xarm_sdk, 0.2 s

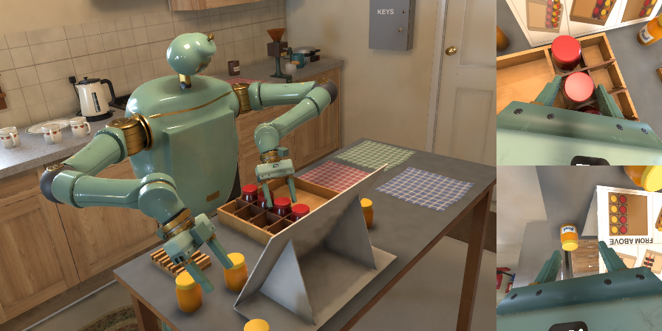R 646 -365 156, 54 20 -82, -33 94 0, 70. L 461 37 90, 51 -29 -81, -50 -86 -1, 66. Base. Camera 1242 -782 716, -68 61 -40, 69 72 -9
right.set_servo_cartesian([645.6, -365.2, 155.6, 179.7, 35.3, -160.8])
right.set_gripper_position(542)
left.set_servo_cartesian([460.5, 37.2, 89.8, -179.5, -36.2, -30.4])
left.set_gripper_position(512)
base.move(0.0, 0.0, 0.0)

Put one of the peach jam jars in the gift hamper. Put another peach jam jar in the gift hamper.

right.set_servo_cartesian([646.7, -365.6, 155.0, 179.6, 35.5, -160.6])
left.set_servo_cartesian([460.9, 37.5, 101.5, -179.5, -36.2, -30.4])
base.move(0.1, 0.2, 0.0)
